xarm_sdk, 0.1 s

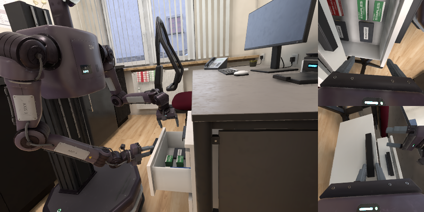R 333 105 131, 76 64 -12, 16 0 99, 25. L 420 258 215, 8 38 -92, -100 0 -8, 96. Camera 584 -628 609, -23 93 -28, 97 21 -10
right.set_servo_cartesian([332.9, 105.1, 131.1, 96.9, -5.7, 129.3])
right.set_gripper_position(190)
left.set_servo_cartesian([419.9, 258.4, 215.3, -174.9, 22.1, -88.0])
left.set_gripper_position(745)

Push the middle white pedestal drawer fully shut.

right.set_servo_cartesian([386.5, 105.1, 131.4, 97.5, -6.4, 129.3])
right.set_gripper_position(92)
left.set_servo_cartesian([420.4, 257.9, 215.2, -175.0, 22.1, -87.9])
